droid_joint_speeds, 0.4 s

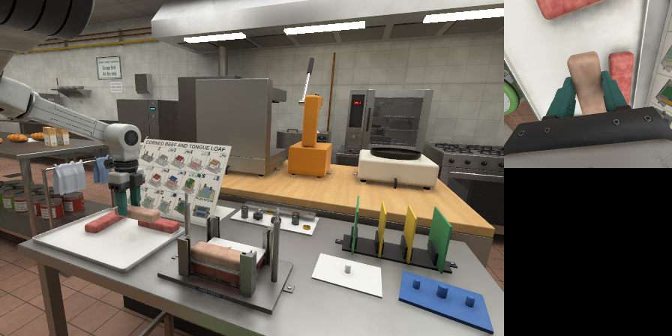R joints -86 79 113 85 -79 -67 81, 686 315 88, 0 1 -100, 99 10 0, 42. Torso joints 585. Base. Camera 159 -352 400, 88 41 -22, 43 -90 3

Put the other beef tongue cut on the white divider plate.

[0.08, 0.16, -0.16, 0.62, 0.02, -0.26, -0.61, 0.66, 0.000, 0.000, 0.000, 0.000]
